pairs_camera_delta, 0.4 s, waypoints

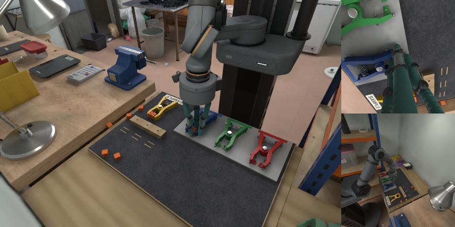R 83 53 676, 5 76 65, -14 65 -75, 21. Base. Camera 529, -7 -76 -65

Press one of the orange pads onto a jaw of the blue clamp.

position x=+1 y=+9 z=+8 rotation rx=+0.1 ry=-0.3 rz=-0.6 grip=-12 | base forward=+0 left=+0 turn_left=+0.0
